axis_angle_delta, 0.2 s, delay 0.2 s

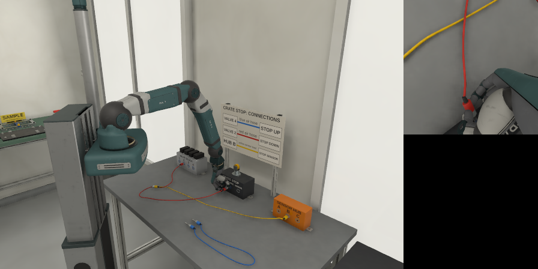R 526 285 851, 62 -26 -74, -54 54 -64, 3, tips 17 32 107, 19 56 108, 6 45 63. Base. Camera 276 -1020 1625, 9 94 -33, 100 -10 -1

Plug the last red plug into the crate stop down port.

position: 0.4 0.4 0.0; rotation: 0.79 0.57 0.22 0.2; gripper: 0.0; thumb: 0.1 0.7 -0.4; index: 0.2 -0.9 -0.5; middle: 0.0 0.0 0.0
base: 0.0 0.0 0.0
